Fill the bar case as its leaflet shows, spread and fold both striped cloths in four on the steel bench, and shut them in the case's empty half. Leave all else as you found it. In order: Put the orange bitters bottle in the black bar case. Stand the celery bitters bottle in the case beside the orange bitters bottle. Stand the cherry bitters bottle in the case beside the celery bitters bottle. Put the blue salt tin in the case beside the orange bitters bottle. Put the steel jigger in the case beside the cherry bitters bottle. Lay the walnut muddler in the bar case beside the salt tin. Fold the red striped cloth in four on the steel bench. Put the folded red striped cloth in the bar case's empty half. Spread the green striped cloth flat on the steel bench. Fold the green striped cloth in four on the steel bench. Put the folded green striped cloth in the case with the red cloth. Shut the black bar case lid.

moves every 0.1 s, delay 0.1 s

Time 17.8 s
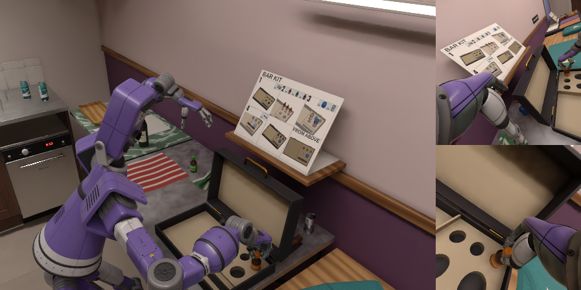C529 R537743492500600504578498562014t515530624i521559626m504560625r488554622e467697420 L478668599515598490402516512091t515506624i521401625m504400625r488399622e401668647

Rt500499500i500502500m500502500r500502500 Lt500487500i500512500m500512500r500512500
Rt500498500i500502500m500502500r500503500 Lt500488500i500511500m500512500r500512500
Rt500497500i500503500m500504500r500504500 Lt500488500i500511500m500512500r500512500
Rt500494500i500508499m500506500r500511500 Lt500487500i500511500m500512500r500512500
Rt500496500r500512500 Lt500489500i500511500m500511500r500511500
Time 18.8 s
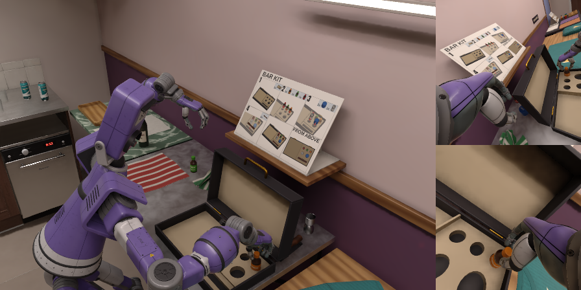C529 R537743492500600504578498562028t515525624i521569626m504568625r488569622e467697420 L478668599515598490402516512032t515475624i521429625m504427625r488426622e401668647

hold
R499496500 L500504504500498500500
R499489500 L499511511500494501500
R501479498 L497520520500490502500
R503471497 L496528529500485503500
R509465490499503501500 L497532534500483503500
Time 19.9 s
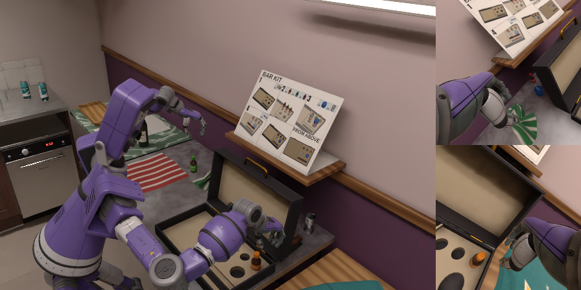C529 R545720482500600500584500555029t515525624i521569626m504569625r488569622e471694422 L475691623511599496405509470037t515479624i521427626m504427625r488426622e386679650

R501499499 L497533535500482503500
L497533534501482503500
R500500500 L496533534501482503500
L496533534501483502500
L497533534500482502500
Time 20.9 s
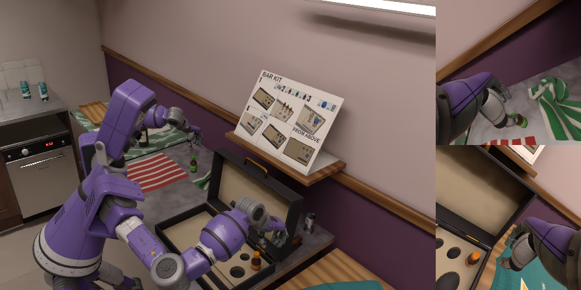C529 R545720482500600500584500555029t515525624i521569626m504569625r488569622e471694422 L471726659501600500441501419037t515479624i521426626m504427625r488426622e381686650

L499514514500493501500
hold
L500501501501499500500
hold
hold
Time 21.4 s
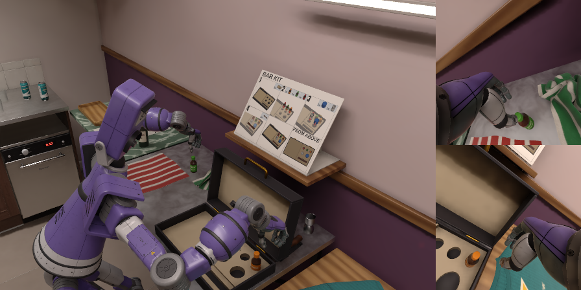C529 R545720482500600500584500555029t515525624i521569626m504569625r488569622e471694422 L470731664500600500449500414037t515479624i521426626m504427625r488426622e382687650

hold
L500504500
L499510500
L498516501
L498521501
L498523500
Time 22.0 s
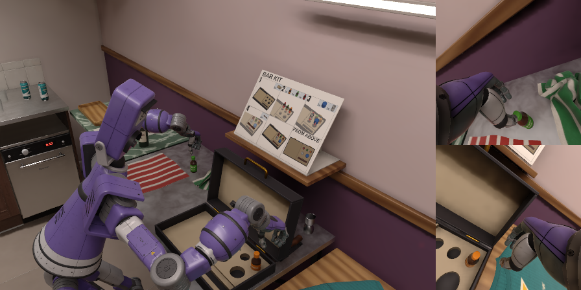C529 R545720482500600500584500555029t515525624i521569626m504569625r488569622e471694422 L470735665500600500449500414037t515479624i521426626m504427625r488426622e381688650

L498523500
L498518501
L499513501499500500500
L499507500
hold
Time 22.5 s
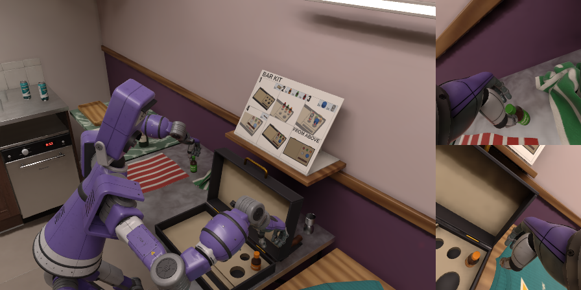C529 R545720482500600500584500555029t515525624i521569626m504569625r488569622e471694422 L469745665500600499449499414037t515479624i521426626m504427625r488426622e381690650

hold
hold
Lt500495500i500506500m500504500r500505500
hold
Li500506499m500504500r500505500
Lt500496500i500506499m500504500r500505500
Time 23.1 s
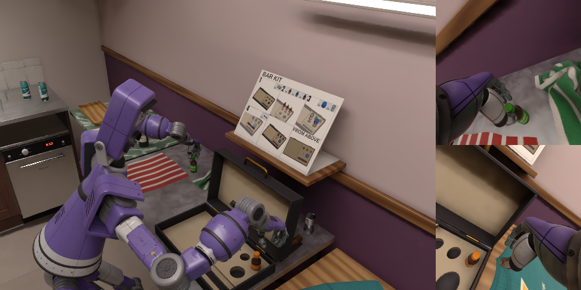C529 R545720482500600500584500555029t515525624i521569626m504569625r488569622e471694422 L469745665500600499449499414028t515475624i521432625m504431625r488431622e381690650

Li500505500m500504500r500505500
Lt500496500m500504500r500505500
Lt500496500i500503500m500504500r500505500
Lt500496500i500505500m500504500r500505500
Lt500496500i500505500m500504500r500505500
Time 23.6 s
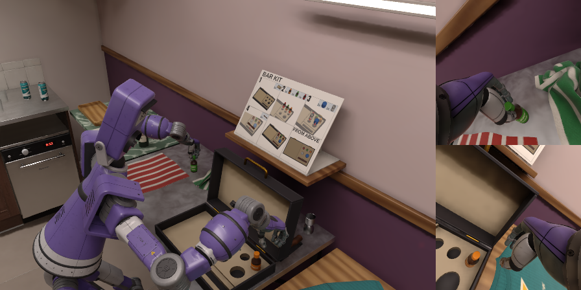C529 R545720482500600500584500555029t515525624i521569626m504569625r488569622e471694422 L469745665500600499449499414018t515470624i521438625m504437625r488439622e381690650

Lt500501500i500499500m500504500r500505500
Li500499500m500504501r500505500
L500500500m500504500r500505500
Lt500494499i500504499m500500499r500501500
Lt501489497i500507498m500500498
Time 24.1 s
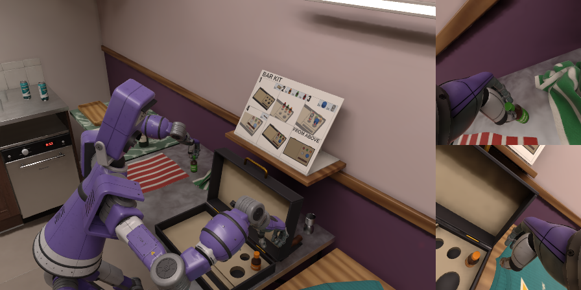C529 R545720482500600500584500555029t515525624i521569626m504569625r488569622e471694422 L469745665500600499449499414016t515471625i521439626m504441625r488446622e381690650

Lt501490498m500500499
Lt501490497m500502499
L500496500t501490497i499507498m500503499
L500489500t501489497i499508498
L501483490500503501500
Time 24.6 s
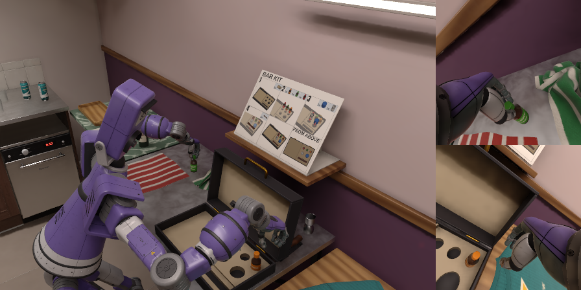C529 R545720482500600500584500555029t515525624i521569626m504569625r488569622e471694422 L469743665500600499449499414014t515468624i521439626m504440625r488445622e381690650

L502482472500508502500
L504483456499513503500t501489497i499509497m500504499
L505485447499515504500t501487496i499510496e510493501
L504487445498516505500t501485495i499511496e516495500
L503488444498516505500t501484495i500511496m501504498e519496500
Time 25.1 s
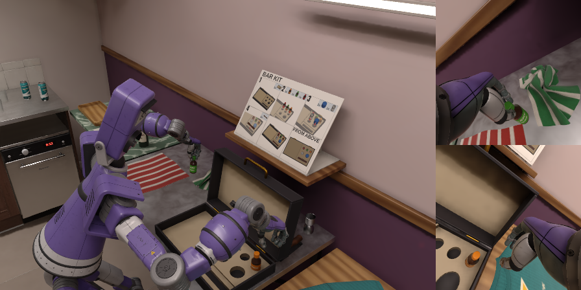C529 R545720482500600500584500555029t515525624i521569626m504569625r488569622e471693422 L471735643495600499432496427013t515468624i521440625m504440625r488445622e384687651

L502489443498517504500e519497500
L501488443497517503500
L499486443497517502500
L497487444497517502500
L497487445497517502500
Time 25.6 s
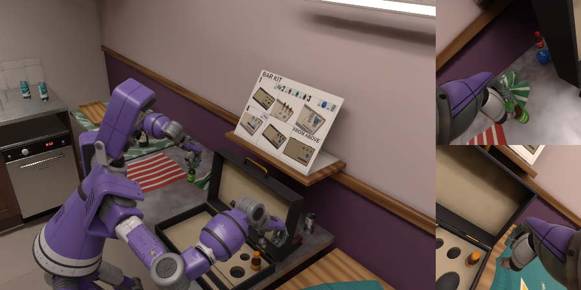C529 R545720482500600500584500555029t515525624i521569626m504569625r488569622e471693422 L470729614489599498413489451013t514468624i522440625m504440625r488445622e395686650

L498488445497518502500e528492496
L500488445496518502500
L503489444496518502500
L508491443497518502500
L512493445497518501500
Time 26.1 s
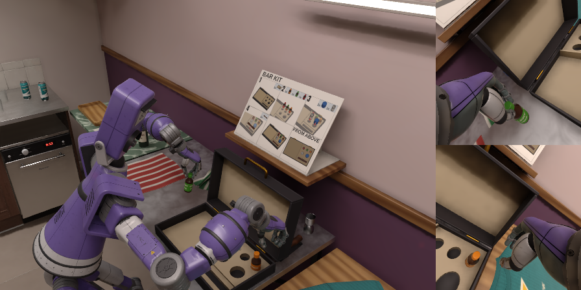C529 R545720482500600500584500555029t515525624i521569626m504569625r488569622e471694422 L471723585485599497403485482013t514468624i522440625m504440625r488445622e415683645

L517495446497517500500e546494476
L521497448498515498500t503485495
L526499450499514497500
L530502451499514496500
L532503454499513496500
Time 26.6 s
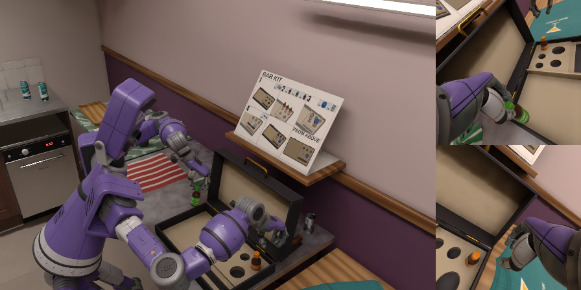C529 R545720482500600500584500555029t515525624i521569626m504569625r488569622e471693422 L483722557487599499401487510013t515468624i522440625m504440625r488445622e438682631

L535504456499513496500e532503467
L536505457499513497500e528504468
L537505457499513496500e526503465
L537506458499513496500
L538506457499513496500
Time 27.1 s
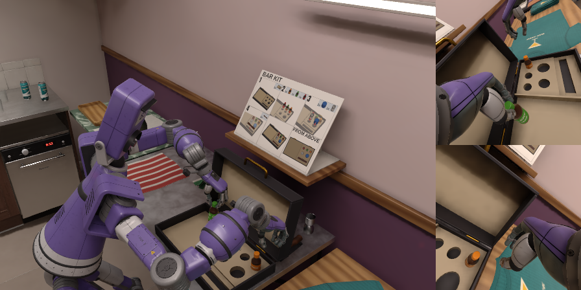C529 R545720482500600500584500555029t515525624i521569626m504569625r488569622e471693422 L502724534492600501406492534013t515468624i522440625m504440625r488445622e454684612

L537506457499513496500
L537505457499513496500
L538505458498513496500e516503455
L538505458498513496500e512494455
L534505463499511496500e509494456
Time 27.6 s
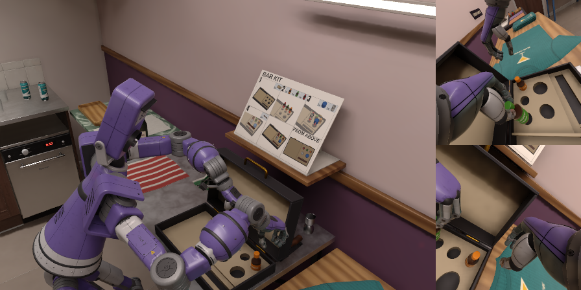C529 R545720482500600500584500555029t515525624i521569626m504569625r488569622e471694422 L521727512497600500417497555013t515468624i522440625m504440625r488445622e463685589

L527503471499509496500
L518502482499506497500
hold
L503500500
hold
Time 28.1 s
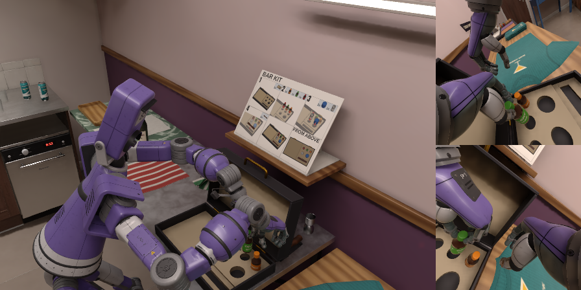C529 R545720482500600500584500555029t515525624i521569626m504569625r488569622e471694422 L529728503500600500422500563013t515468624i522440625m504440625r488445622e464686577

hold
L499505501500500499500
L498511502
L497517502499500498500
L498518501t502485496i499512496m500504499
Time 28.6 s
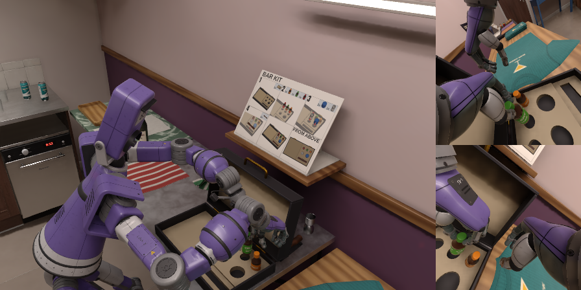C529 R545720482500600500584500555029t515525624i521569626m504569625r488569622e471694422 L529733503502600499422502563013t515468624i522440625m504440625r488445622e464688579

L498516501
L499510500
L500504500
hold
hold
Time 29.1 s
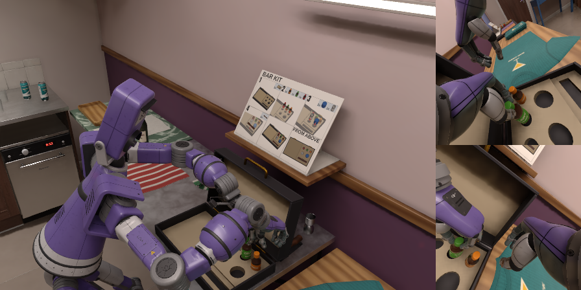C529 R545720482500600500584500555029t515525624i521569626m504569625r488569622e471694422 L528737504503600499422503563013t515468624i522440626m504440625r488445622e464691580

hold
L500501500
L500503500
L500505500
L501506500
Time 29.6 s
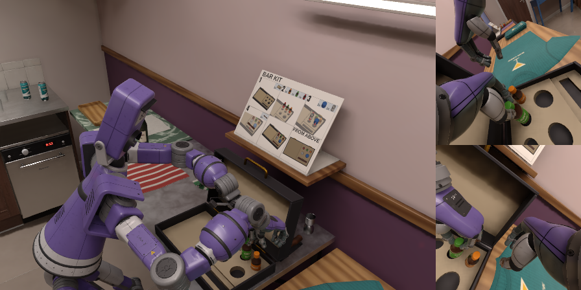C529 R545720482500600500584500555029t515525624i521569626m504569625r488569622e471694422 L529738504503600499422503563013t515468624i522440626m504440625r488445622e464692580

L500500500
L500499500
hold
hold
hold
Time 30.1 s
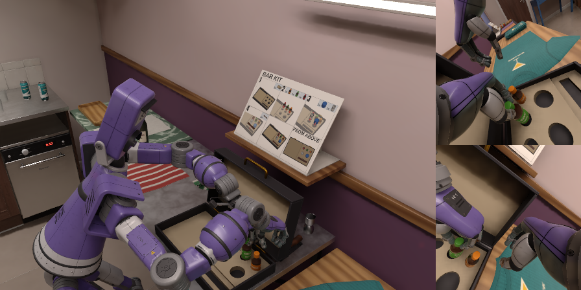C529 R545720482500600500584500555029t515525624i521569626m504569625r488569622e471694422 L529738504503600499422503563013t515468624i522440626m504440625r488445622e464692580

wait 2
L500502500
L500505500
L500507500
L500500500
hold
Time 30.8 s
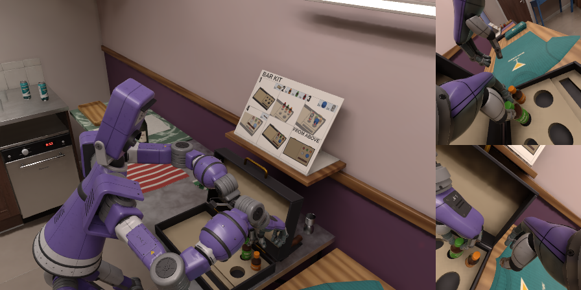C529 R545720482500600500584500555029t515525624i521569626m504569625r488569622e471694422 L528738504503600498422503563012t515468624i522440625m504440625r488445622e464692580

hold
hold
hold
hold
L501498500
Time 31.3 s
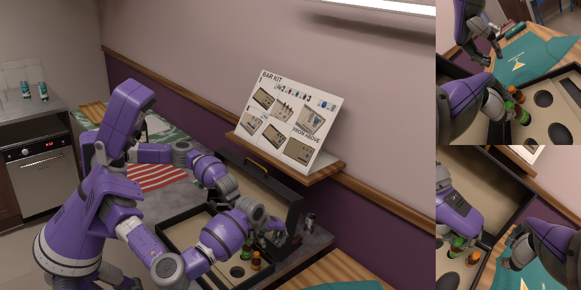C529 R545720482500600500584500555029t515525624i521569626m504569625r488569622e471694422 L528738504503600499422503563013t515468624i522440625m504440625r488445622e464692580

L501496501
L501496500
hold
L500499500
hold
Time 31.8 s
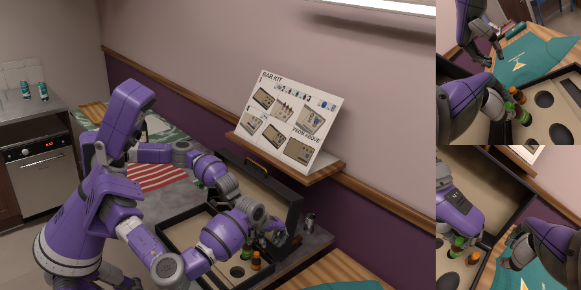C529 R545720482500600500584500555029t515525624i521569626m504569625r488569622e471694422 L529737504503600499422503563013t515468624i522440626m504440625r488445622e464691580

hold
L498500501
L495500501501500500500
L496500501
hold
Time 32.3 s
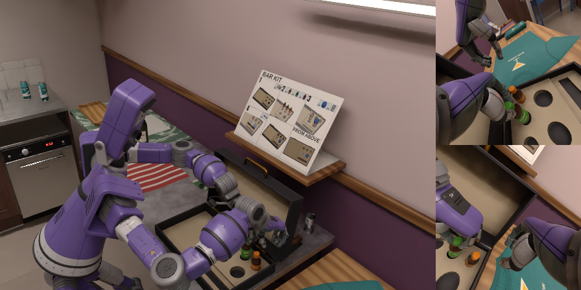C529 R545720482500600500584500555029t515525624i521569626m504569625r488569622e471694422 L527737504503600500422502563013t515468624i522440626m504440625r488445622e464691581

hold
hold
L499501500
L499503500
L499505500
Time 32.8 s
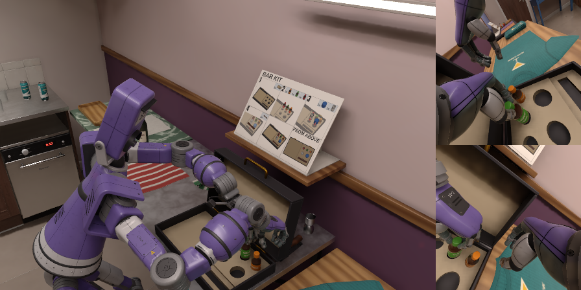C529 R545720482500600500584500555029t515525624i521569626m504569625r488569622e471694422 L527738504503600500422502563013t515468624i522440626m504440625r488445622e464691581

L499505500
L499505500
L500505500
L500506500
L500506500
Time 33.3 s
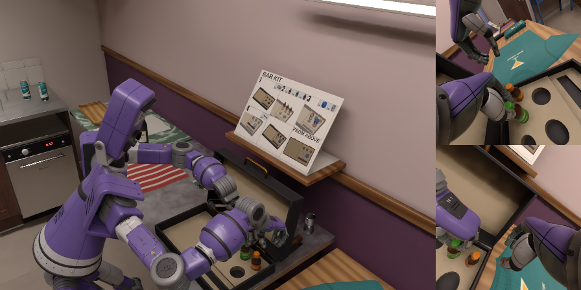C529 R545720482500600500584500555029t515525624i521569626m504569625r488569622e471694422 L527741504503600500422502563013t515468624i522440626m504440625r488445622e464693581

L500506500i498513495m500503499
L500506500
L500506500
L500505500
L500505500
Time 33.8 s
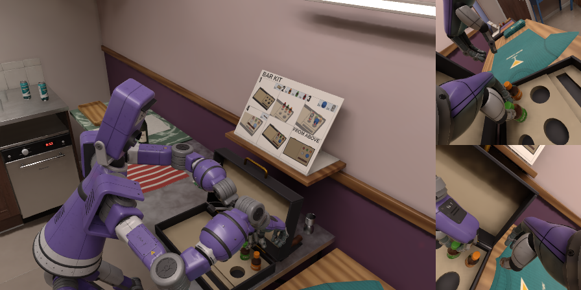C529 R545720482500600500584500555029t515525624i521569626m504569625r488569622e471694422 L527743504503600499422503563013t515468624i520440625m504440625r488445622e464695581

L500500500
hold
L500500500
hold
hold
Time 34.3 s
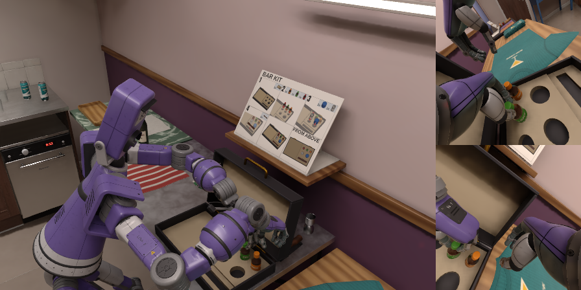C529 R545720482500600500584500555029t515525624i521569626m504569625r488569622e471694422 L527743504503600500422502563013t515468624i520440625m504440625r488445622e464695581

hold
Lt502490497i500508497m500502499
Lt500498500i500502500m500501500
Lt500501500i500499500m500499500r500499500
Lt500501500i500499500m500498500r500498500
Lt500502500i500498500m500497500r500497500
Lt500502500i500498500m500497500r500497500
Lt500506500i500493500m500493500r500491500
Lt500510500i500489500m500489500r500485500
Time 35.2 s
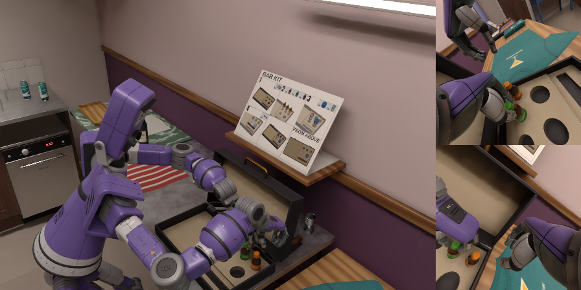C529 R545720482500600500584500555029t515525624i521569626m504569625r488569622e471694422 L527743504503600500422502563020t515471625i521437626m504437626r488441622e464695581

Lt500508500i500491500m500491500
Lt500504500r500492500
hold
hold
hold
hold
